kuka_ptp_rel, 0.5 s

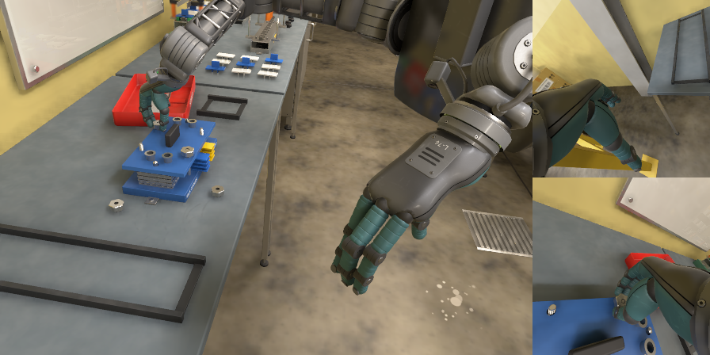R joints 100 66 -111 106 58 -93 116, 530 -434 84, 1 2 -100, 26 -97 -2, 22, tips 13 30 124, 24 63 124, 8 70 126, -10 43 56. L joints 60 57 -40 126 58 -98 52, 498 236 230, 0 0 -100, -100 0 0, 96, tips 15 12 123, 21 -106 124, 4 -106 125, -12 -107 122. Torso joints 262. Base. Camera 792 432 533, -46 -69 -56, -85 53 5

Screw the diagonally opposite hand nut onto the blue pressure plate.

R: PTP_REL {A1 -2.22, A2 -6.20, A3 1.81, A4 -8.22, A5 8.84, A6 -9.17, A7 17.20}
R: GRIP(0.0)
R: SET_index({index_x -0.1, index_y -1.5, index_z -0.3})
R: SET_middle({middle_x -0.2, middle_y 0.9, middle_z 0.5})
L: PTP_REL {A1 0.14, A2 -0.06, A3 0.00, A4 -0.30, A5 -0.05, A6 0.05, A7 -0.28}
SET_base({forward 0.2, left -0.1, turn_left 0.05})
